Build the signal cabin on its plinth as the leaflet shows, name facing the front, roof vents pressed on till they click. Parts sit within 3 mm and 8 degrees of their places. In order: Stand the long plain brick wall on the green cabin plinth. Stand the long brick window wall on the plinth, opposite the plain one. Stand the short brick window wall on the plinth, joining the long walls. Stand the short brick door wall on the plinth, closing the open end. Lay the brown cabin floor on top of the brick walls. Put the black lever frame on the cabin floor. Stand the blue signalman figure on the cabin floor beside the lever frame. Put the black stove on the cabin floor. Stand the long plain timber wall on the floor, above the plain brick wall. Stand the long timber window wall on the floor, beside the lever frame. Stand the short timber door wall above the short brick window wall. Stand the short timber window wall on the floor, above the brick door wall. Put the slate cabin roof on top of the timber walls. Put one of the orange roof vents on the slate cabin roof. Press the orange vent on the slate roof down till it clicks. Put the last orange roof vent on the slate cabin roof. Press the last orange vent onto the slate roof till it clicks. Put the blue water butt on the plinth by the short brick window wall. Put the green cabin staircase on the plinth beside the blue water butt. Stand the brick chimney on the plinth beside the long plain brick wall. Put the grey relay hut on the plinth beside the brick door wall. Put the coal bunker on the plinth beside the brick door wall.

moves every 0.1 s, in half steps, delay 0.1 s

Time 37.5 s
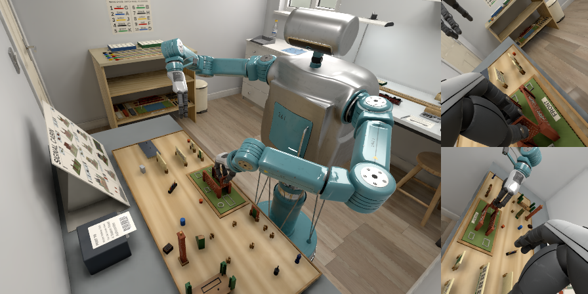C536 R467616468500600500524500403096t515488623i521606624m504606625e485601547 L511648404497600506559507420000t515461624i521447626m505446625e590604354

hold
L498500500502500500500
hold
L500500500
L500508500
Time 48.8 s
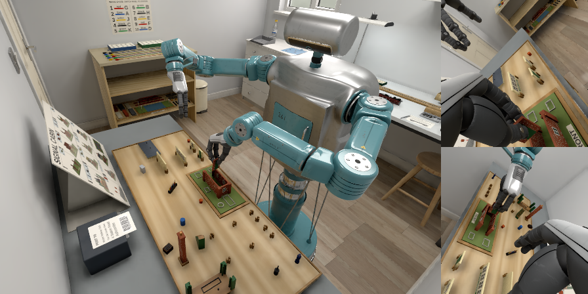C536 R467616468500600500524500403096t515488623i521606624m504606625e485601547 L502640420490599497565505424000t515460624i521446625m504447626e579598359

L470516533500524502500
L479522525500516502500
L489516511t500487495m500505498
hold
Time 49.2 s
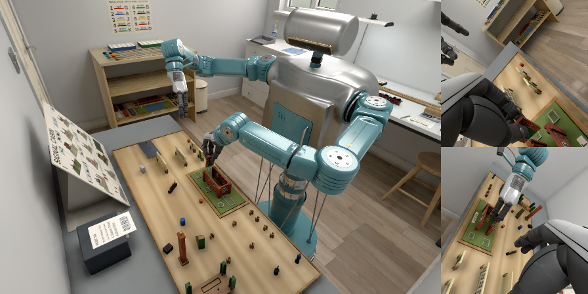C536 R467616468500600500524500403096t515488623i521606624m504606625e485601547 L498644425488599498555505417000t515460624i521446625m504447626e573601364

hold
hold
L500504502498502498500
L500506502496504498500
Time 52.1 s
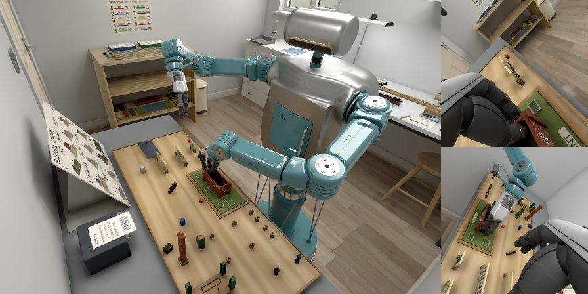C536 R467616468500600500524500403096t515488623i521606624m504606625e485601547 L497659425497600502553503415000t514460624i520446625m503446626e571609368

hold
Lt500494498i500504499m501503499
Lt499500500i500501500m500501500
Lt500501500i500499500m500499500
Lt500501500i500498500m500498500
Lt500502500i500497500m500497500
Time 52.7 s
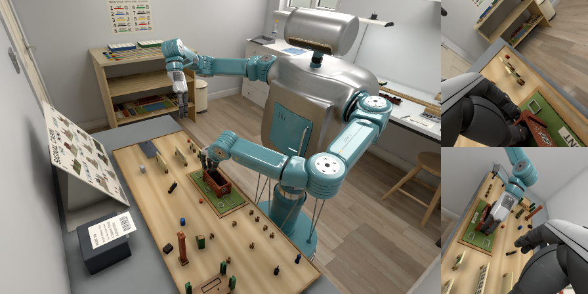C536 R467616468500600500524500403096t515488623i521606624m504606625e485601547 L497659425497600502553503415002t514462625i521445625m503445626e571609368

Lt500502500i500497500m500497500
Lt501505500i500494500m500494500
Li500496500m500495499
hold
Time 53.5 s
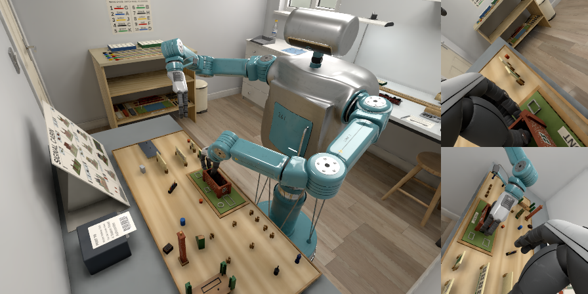C536 R467616468500600500524500403096t515488623i521606624m504606625e485601547 L497658425497600502553503415014t515467624i521439625m504438625e571608367

L500468500
L500476500
L500486500
L500496500
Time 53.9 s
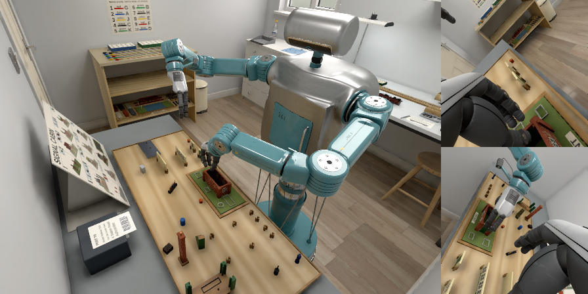C536 R467616468500600500524500403096t515488623i521606624m504606625e485601547 L497652425497600502553503415014t515468624i521439625m505438625e571605367

hold
hold
Lt500501500i500498500m500501500
Lt500510502i500487503m500508494
Lt500526502i498471502m501518476
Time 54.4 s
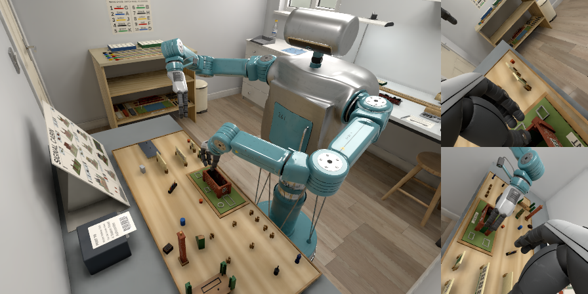C536 R467616468500600500524500403096t515488623i521606624m504606625e485601547 L497652425497600502553503415017t515470625i521435626m505441624e571605367

Lt500537499i495462498m501517460
Lt501534497i495469496m502508460
Lm501501477
Lt500510498m500501491
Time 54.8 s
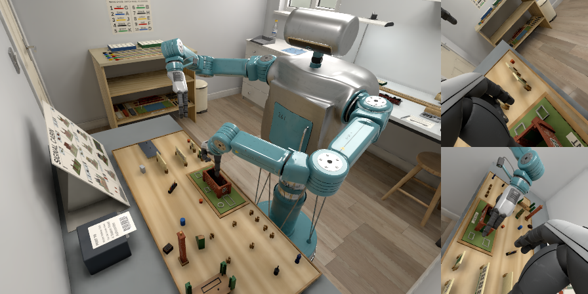C536 R467616468500600500524500403096t515488623i521606624m504606625e485601547 L497652425497600502553503415068t515509624i516395624m506457579e571606367

Lm500500496
hold
L502494492500498500500t500495501i500506501m500499498
L505484476500494500500t500489501i500512501
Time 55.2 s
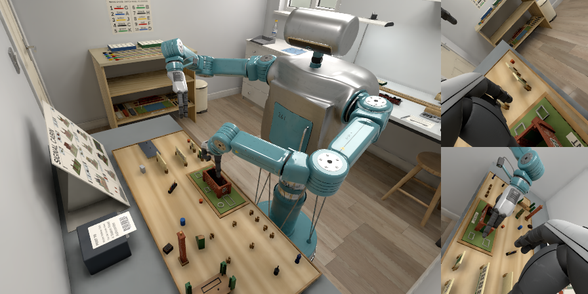C536 R467616468500600500524500403096t515488623i521606624m504606625e485601547 L497651425497600502554503416068t515511623i516398625m506457575e571605367

L506478462500488500500t500486501i500512501
L508482452500482500500t500489500i500508499
L508490456500474500500t500495500i500501499
L505494470500468500500t500498500i500501500e527484477
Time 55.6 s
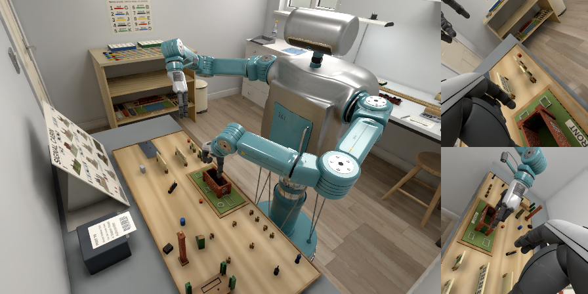C536 R467616468500600500524500403096t515488623i521606624m504606625e485601547 L499648416497600501564503423048t515497624i516410625m506457575e577603362

L505498482500464500500e519482483
L503498484500462500500e519484485
L503498480500462500500
L503498478500462500500
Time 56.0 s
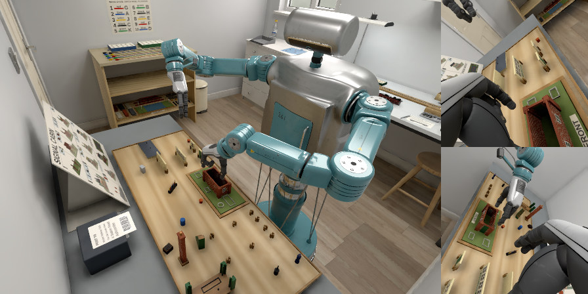C536 R467616468500600500524500403096t515488623i521606624m504606625e485601547 L500647412496600500582503443047t515496624i516411626m506457575e581600358

L505500476500462498500
L505498470500462498500
L508496464500462500500
L508496462500462500500
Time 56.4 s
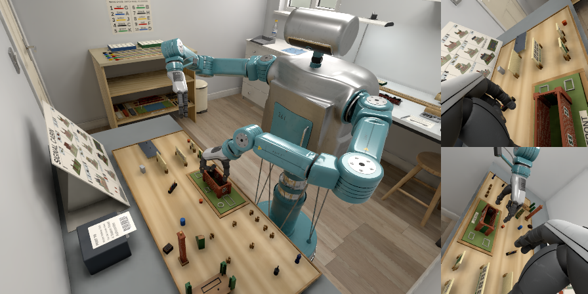C536 R467616468500600500524500403096t515488623i521606624m504606625e485601547 L501647406497600500595503468047t515496624i516411626m506457575e585599356

L508498460500462500500
L508498460500462500500
L508498458500462500500e512492493
L508498460500462498500
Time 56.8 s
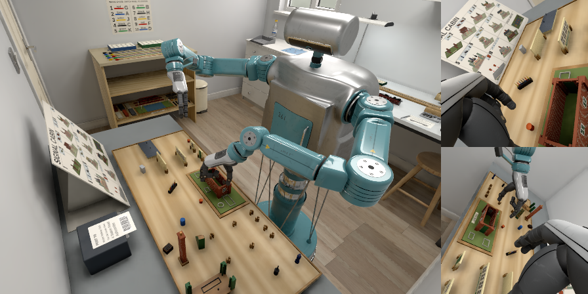C536 R467616468500600500524500403096t515488623i521606624m504606625e485601547 L503646397497600499600503495047t515496624i516411626m506457575e588599354

L508498460500462498500
L508498460500462500500
L508500458500462500500
L508498458500462500500
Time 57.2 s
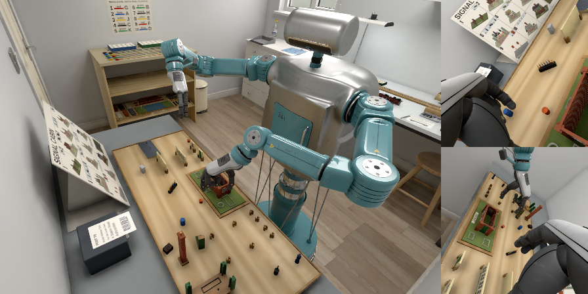C536 R467616468500600500524500403096t515488623i521606624m504606625e485601547 L504646389498600499597502523047t515496624i516411626m506457575e590599353

L508498460500462500500
L508498460500462498500
L508498460500462498500
L506498460498462500500e498492500
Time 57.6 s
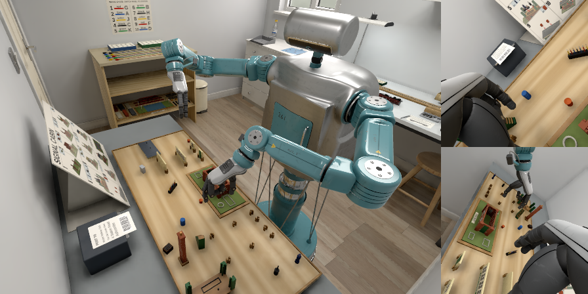C536 R467616468500600500524500403096t515488623i521606624m504606625e485601547 L506646380499600499587501549047t515496624i516411626m506457575e590599353

L506498460498462500500
L508498460500462500500
L508498460500462500500
L508498458500462500500
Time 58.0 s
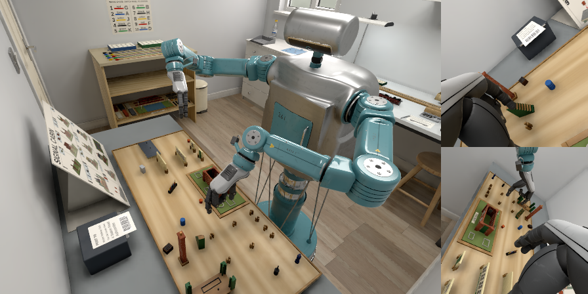C536 R467616468500600500524500403096t515488623i521606624m504606625e485601547 L508645372499600499570502571047t515496624i516411626m506457575e590598353

L508498460500464498500
L508498460500462498500
L508498460500462500500
L508498460500462500500e492494504
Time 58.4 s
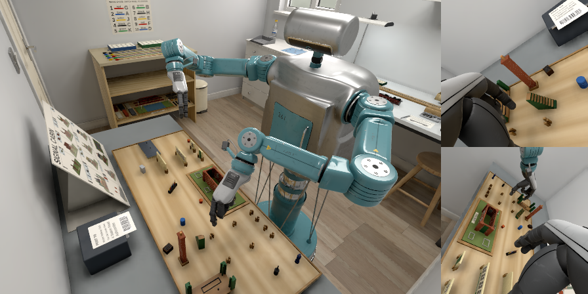C536 R467616468500600500524500403096t515488623i521606624m504606625e485601547 L509645363500600499548501587047t515496624i516411626m506457575e588598354

L508498458500462500500
L508498458500462500500
L508498460500462500500
L508498460500462500500
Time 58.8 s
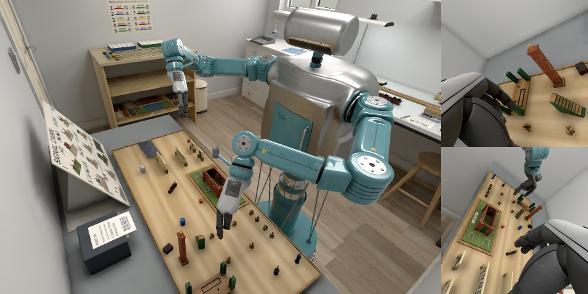C536 R467616468500600500524500403096t515488623i521606624m504606625e485601547 L511644355500600500523500597047t515496624i516411626m506457575e586598355

L508498460500462500500
L506498464500462500500
L506498468500464500500
L505500472500464500500
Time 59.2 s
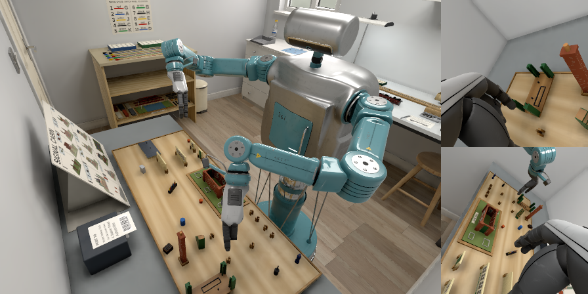C536 R467616468500600500524500403096t515488623i521606624m504606625e485601547 L512644347500600500495500600047t515496624i516411626m506457575e583598357

L505500476500462500500
L503500480500462500500e471492517
L503500484500462500500e471480517
L505500484498462500500e473478517
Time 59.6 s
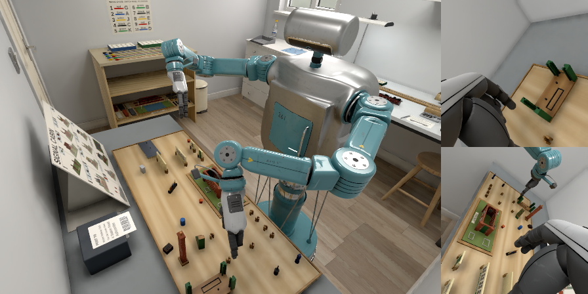C536 R467616468500600500524500403096t515488623i521606624m504606625e485601547 L513644343500600501468499595047t515496624i516411626m506457575e578597360

L505500476498466500500e477480515
L508500460500474500500e486486509
L508500460500484500500e494492504
L505500478500492500500
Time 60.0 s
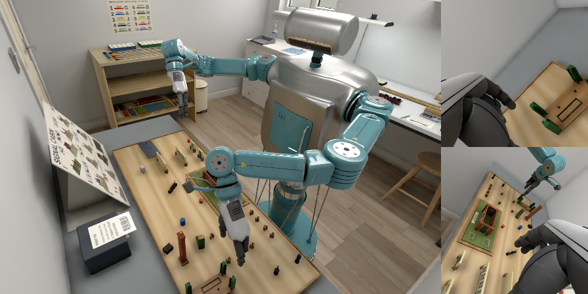C536 R467616468500600500524500403096t515488623i521606624m504606625e485601547 L515644336500600500450500587047t515496624i516411626m506457575e575594362

L500500496
hold
hold
L503508486500498500500
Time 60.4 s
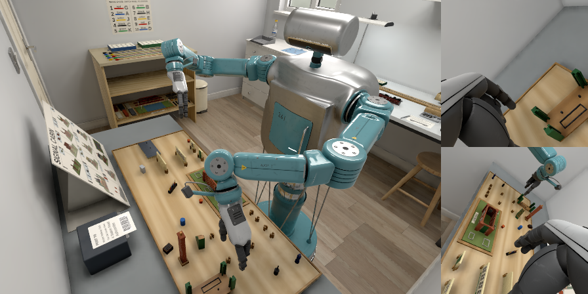C536 R467616468500600500524500403096t515488623i521606624m504606625e485601547 L515644335500600500449500586047t515496624i516411626m506457575e575594362

L505514472500494500500
L505512478500494500500
hold
hold
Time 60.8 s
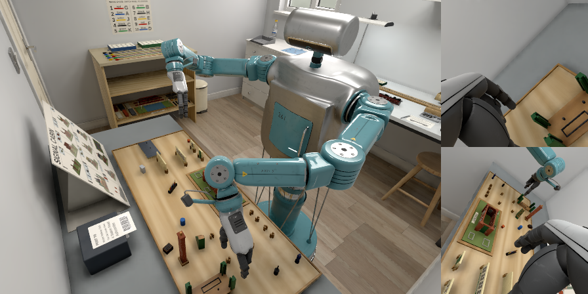C536 R467616468500600500524500403096t515488623i521606624m504606625e485601547 L516646332500600500446500584047t515496624i516411626m506457575e574595362

L500500500
hold
L496508496
L490518494
L488530491
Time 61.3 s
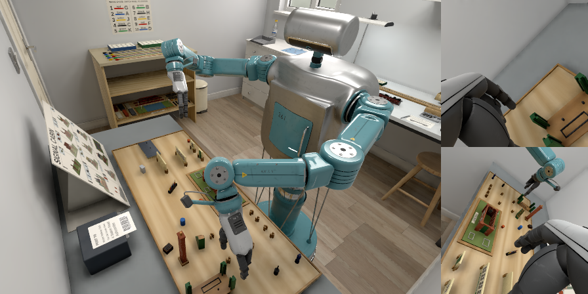C536 R467616468500600500524500403096t515488623i521606624m504606625e485601547 L515648331500600500446500584047t515496624i516411626m506457575e573595363

L486538491
L490540494
L496534498
L498522498
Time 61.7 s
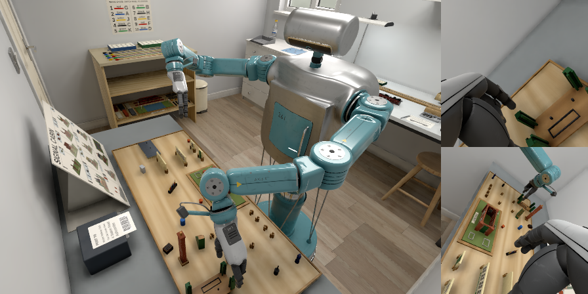C536 R467616468500600500524500403096t515488623i521606624m504606625e485601547 L513655330500600500446500584047t515496624i516411626m506457575e570599366

hold
L500504500
hold
L500500500t500495500i500503500
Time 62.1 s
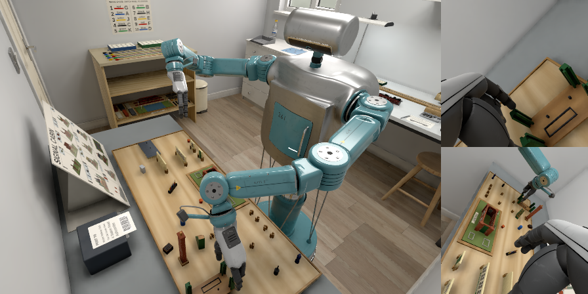C536 R467616468500600500524500403096t515488623i521606624m504606625e485601547 L513657329500600500446500584047t515496624i516411626m506457575e570600367

hold
Li500503500
Lt500496500i500503500
Lt500496500i500504500
Lt500496500
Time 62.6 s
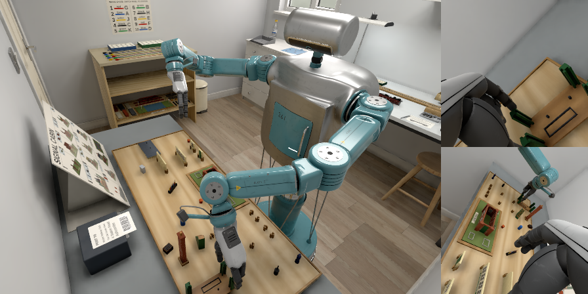C536 R467616468500600500524500403096t515488623i521606624m504606625e485601547 L513657329500600500446500584038t515490624i516416626m506457575e570600367

Lt500496500i500504500
Li500504500
Lt500497500i500504500
Lt500497500i500505500
Lt500493499i500507499m500500499
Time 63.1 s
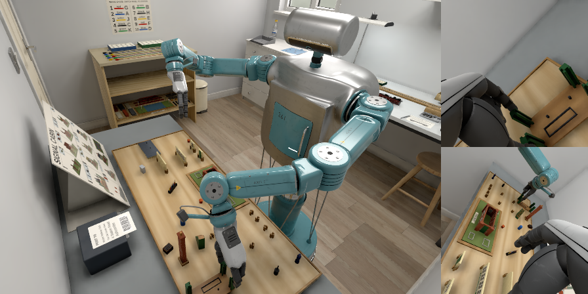C536 R467616468500600500524500403096t515488623i521606624m504606625e485601547 L513657329500600500446500584032t515486624i515421626m506457574e570600367

Lt502477496i502523496m500500497
Lt503462489i504537488
Lt504459487i505540486m500500497
Lt504457485i505542484m500500497
Lm500500497
Lm500500497
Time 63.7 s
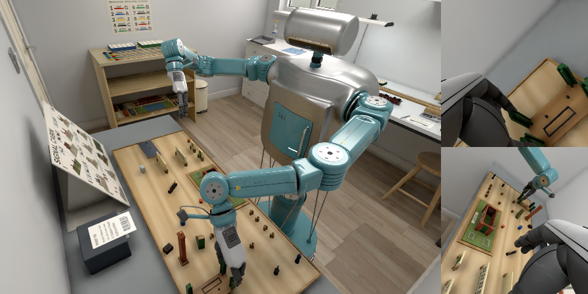C536 R467616468500600500524500403096t515488623i521606624m504606625e485601547 L513657329500600500446500584029t516484624i515422625m506457570e570600367

Lm500500497
hold
L498498500m500500497
L492486496
